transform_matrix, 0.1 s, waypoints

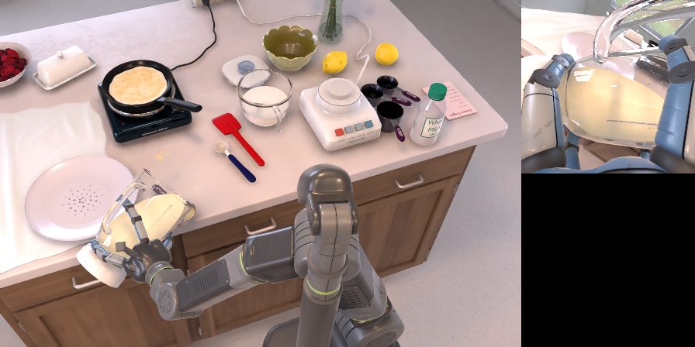R 389 411 82, 92 28 -27, 20 -93 -31, 150, tips 0 -73 149, 95 -6 140, -9 95 140, -74 0 147. Camera -367 368 1119, 61 -22 -76, -35 -94 0
matrix: 0.340 0.198 0.920 0.389 -0.229 -0.931 0.285 0.411 0.912 -0.307 -0.271 0.082; gripper: 0.150; thumb: 0.000 -0.073 0.149; index: 0.095 -0.006 0.140; middle: -0.009 0.095 0.140; ring: -0.074 0.000 0.147

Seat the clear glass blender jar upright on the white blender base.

matrix: 0.327 0.201 0.924 0.389 -0.211 -0.937 0.279 0.411 0.921 -0.286 -0.264 0.085; gripper: 0.137; thumb: 0.000 -0.064 0.150; index: 0.072 0.000 0.149; middle: 0.000 0.068 0.148; ring: -0.030 -0.001 0.145
